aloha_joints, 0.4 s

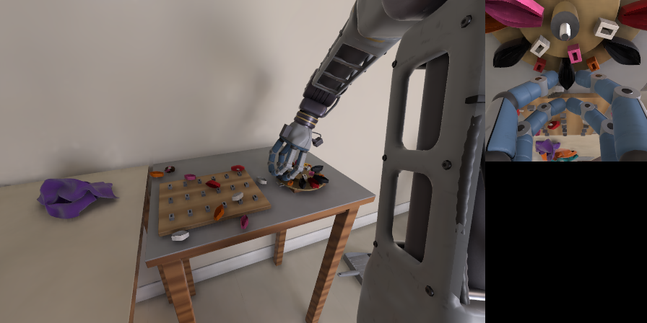R joints 25 15 104 23 73 145, 762 -102 46, 0 42 -91, -100 -2 -1, 17, tips 19 -16 146, 18 18 147, -18 7 144, -18 -8 144. Torso joints 125. Base. Head -19 28. Camera 327 160 344, 83 -29 -47, -33 -94 0
[0.430, 0.262, 1.821, 0.407, 1.272, 2.532, 0.14, 0.019, -0.016, 0.146, 0.018, 0.018, 0.147, -0.018, 0.007, 0.144, -0.018, -0.008, 0.144, 0.125, 0.000, 0.000, 0.000, -0.334, 0.489]

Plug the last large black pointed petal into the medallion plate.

[0.430, 0.254, 1.807, 0.404, 1.293, 2.541, 0.19, 0.019, -0.019, 0.146, 0.018, 0.021, 0.147, -0.018, 0.010, 0.144, -0.018, -0.011, 0.144, 0.125, 0.000, 0.000, 0.000, -0.334, 0.489]
